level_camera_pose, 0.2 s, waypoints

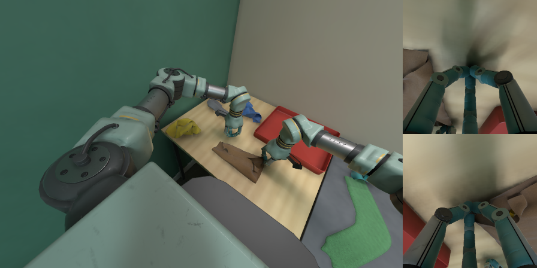R 312 572 304, -2 100 2, -100 -2 7, 1, tips 0 -1 147, 3 8 147, -13 6 144. L 160 571 468, 2 100 -1, 0 1 100, 0, tips 0 8 146, 5 -4 147, -8 -4 146. Base. Camera 590, 0 77 64, 100 0 0
R578643326498600502400498507001t500500500i500500500m500500500 L540643367502600499500501600000t500500500i500500500m500500500 B500500500

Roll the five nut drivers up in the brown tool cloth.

R579643326500600500400500510002t500511494i488487491m507497497 L540643367500600501497499600000t500497499i496502498m504501498
